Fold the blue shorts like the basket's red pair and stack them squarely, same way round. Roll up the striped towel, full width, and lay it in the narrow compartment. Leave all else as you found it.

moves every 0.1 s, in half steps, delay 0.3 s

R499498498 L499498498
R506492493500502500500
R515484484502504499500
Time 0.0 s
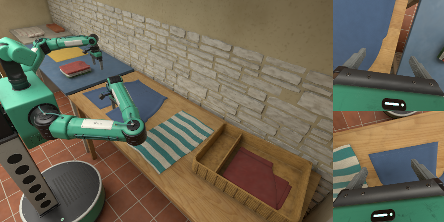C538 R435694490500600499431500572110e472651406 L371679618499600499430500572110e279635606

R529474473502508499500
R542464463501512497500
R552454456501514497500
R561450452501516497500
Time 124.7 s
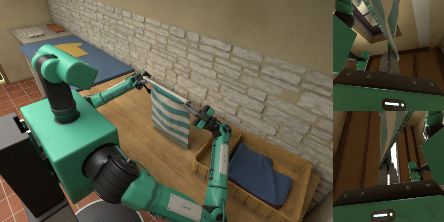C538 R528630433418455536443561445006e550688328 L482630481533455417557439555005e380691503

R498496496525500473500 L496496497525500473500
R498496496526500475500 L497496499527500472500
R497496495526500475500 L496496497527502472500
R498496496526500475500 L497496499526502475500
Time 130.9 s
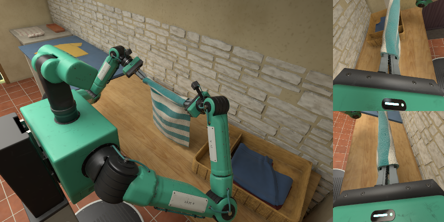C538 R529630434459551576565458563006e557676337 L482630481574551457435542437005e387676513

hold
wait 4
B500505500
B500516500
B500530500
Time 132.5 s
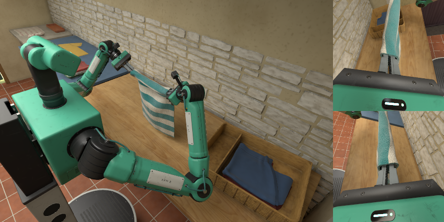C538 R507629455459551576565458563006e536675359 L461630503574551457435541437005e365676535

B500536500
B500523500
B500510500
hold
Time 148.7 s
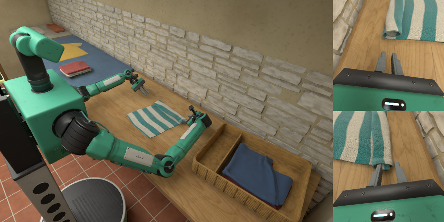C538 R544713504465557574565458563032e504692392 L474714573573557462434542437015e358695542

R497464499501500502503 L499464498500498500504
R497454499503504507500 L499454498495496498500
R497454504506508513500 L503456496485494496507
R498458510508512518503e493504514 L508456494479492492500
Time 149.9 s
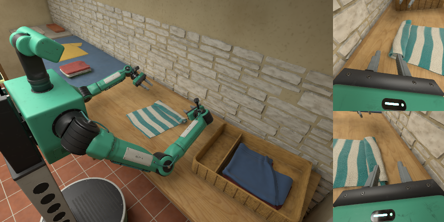C538 R545696510465538585584472547045e503693395 L481696571582539458447526419040e362695540

R509468514511514528507 L516468501470488492508
R510468511511512528500 L514466502471490494500
R509466509508510527507 L512466501471492496507
R511466508506510528500 L512466501471494496500
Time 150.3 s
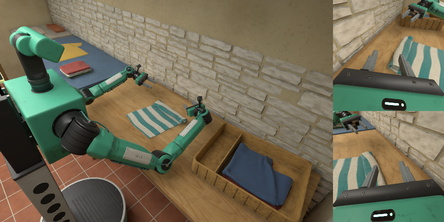C538 R546690515468525591592486537053e501694399 L486691570588525459456511411053e366697537

R511468508509510529507 L511466504471492496507
R511468508509510529500 L511466506469492495500
R511468508508508527508 L511468504469492495507
R511466508508508527500e491500524 L510466507471492496500
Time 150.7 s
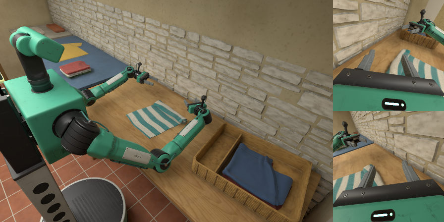C538 R548683518471514595596504529067e499695401 L490684571591514461461493408068e369698535

R512468507507510530505 L508468507471494496506
R510470507506510528500 L508470507473494495500
R511472504507508523503 L507474506476494496500
R508478503506506517500 L504478503481494498500
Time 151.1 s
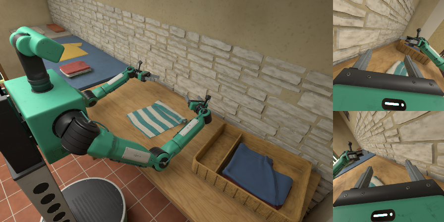C538 R551677520476502597595523523082e498695405 L492677573594503465467474409082e372698533

R505484502503504512500 L502484504486496498500
R500490500503502505500
L500496500497500499503
hold
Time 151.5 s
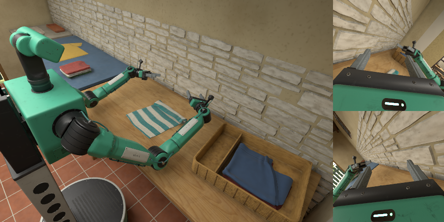C538 R554672521482494598590538519090e496696406 L494672574595494469470459414088e374699532

R499498498
hold
hold
hold
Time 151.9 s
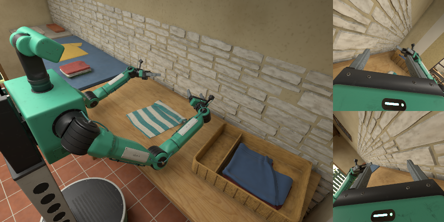C538 R554671522483493598590540518090e496696407 L495672575595493470470456415091e374699532

L496496497
L498492496497500499500
L501486497494498496500
L505478496488498493500
L506470493481500491500e508496498
L507462492473500490500e505494502
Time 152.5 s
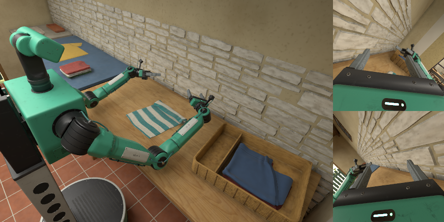C538 R554671522483493598590540518090e496696407 L495671574595492470470455416091e374699532

L507454492468500488500e507496501
L509450491462502485500e512498497
L508446494457502483500e512498497
L509442496450504482500e513498494
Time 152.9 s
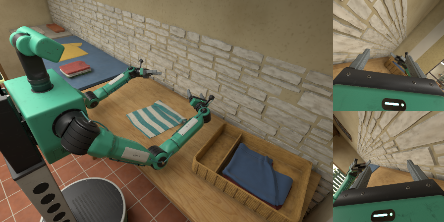C538 R554671522483493598590540518090e496696407 L496664574595482473467445423091e375699531

L508442498443506482500e513498494
L508444503437508483500e513498494
L507448506429512485500e513498494
L508456507425514486500e515498493
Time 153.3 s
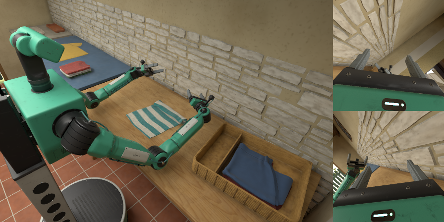C538 R554671522483493598590540519090e496696407 L499653573591462481458427446091e376699530

L511466510421516486500e515498491
L517478512414520487500e515498491
L522490510409524489500e516498492
L527502505405528491500e516500492
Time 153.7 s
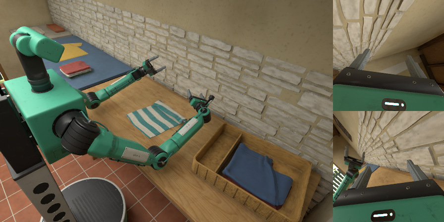C538 R554671522483493598590540518090e496696407 L501643574585447498447415493091e378699529

L532518498403530495500e515500491
L540532490400532498500e515498491
L546546476397536502500
L551558458397538506500
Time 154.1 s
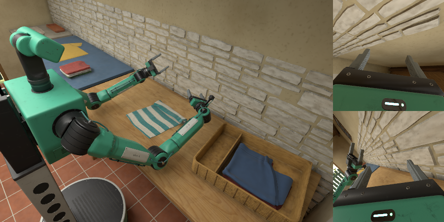C538 R554671522483493598590540519090e496696407 L507643576583447520446436555091e380699528

L552568445399540510500
L550574432396540513500
L544578424395540520500
L536576421399538525500
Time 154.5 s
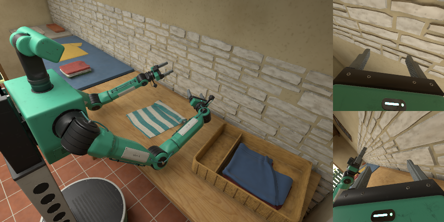C538 R554671521483493598590540518090e496696407 L517654570590469530467494594091e383699526

L525576426399534529500e505470529
L511576438402528535500e500462538
L494570454406522539500e496454548
L479564470408516545500e493448552
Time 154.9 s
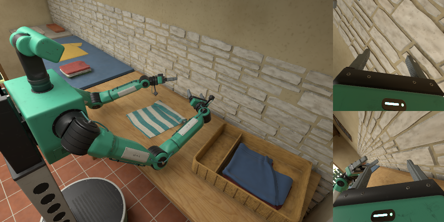C538 R554671521483493598590540519090e496696407 L526671554599502515487561578091e385697527

L465558486412508548500e490444553
L454546497415502550500e487442552
L447536505420496551500e487444548
L442524509426492550500e487444543
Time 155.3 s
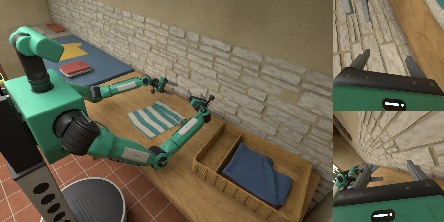C538 R554671521483493598590540519090e496696407 L525686545594533489471592525091e384689535

L440514513432490547500e487446539
L441504514437488545500e487452533
L441498514442488542500e489456529
L445492515448488540500e489458525
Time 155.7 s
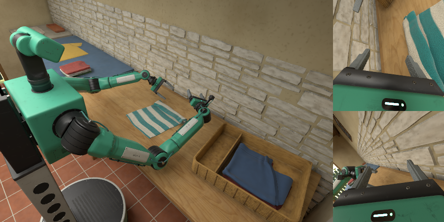C538 R554671522483493598590540518090e496696407 L514693546579552468440575473091e380678545

L449486513454490535500e491464519
L453484513462490531500e492468517
L459482512468492526500e493472514
L467482509473492522500e496478511
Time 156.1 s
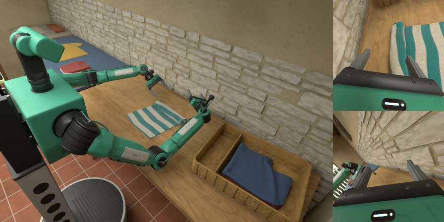C538 R554671522483493598590540518090e496696407 L502693550566557452427537442091e376669552

L472486506477494517500e499482507
L480488505484496512500
L486490502491498509500
L491494500495498504500
